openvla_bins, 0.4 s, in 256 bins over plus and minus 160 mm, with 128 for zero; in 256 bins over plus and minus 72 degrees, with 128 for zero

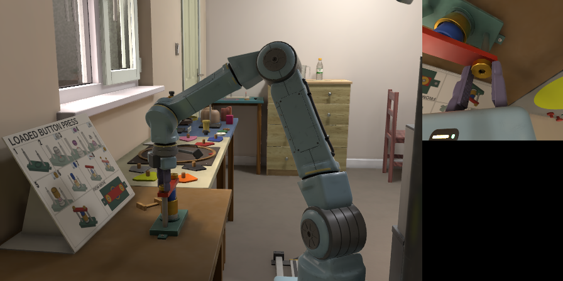R -123 125 1186, 0 98 19, 52 16 -84, 29. Camera 491, -1 -98 -19

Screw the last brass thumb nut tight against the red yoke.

119 128 128 128 209 144 77
